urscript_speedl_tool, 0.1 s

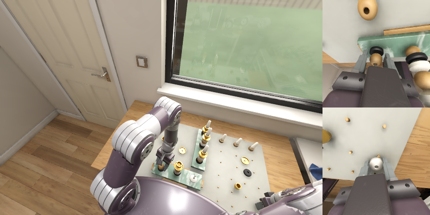R 538 872 86, -1 100 0, 100 1 2, 39. L 1 836 284, -21 94 -28, 79 0 -61, 49. Base. Camera 900, 0 74 68, 100 0 0

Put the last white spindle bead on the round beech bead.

speedl(in_tool([0.000, 0.000, 0.000, 0.00, 0.00, 0.00]), a=5) # right
rq_move(177) # right
speedl(in_tool([0.000, 0.000, 0.000, 0.00, 0.00, 0.00]), a=5) # left
rq_move(120) # left
set_base([0.000, 0.000, 0.00])
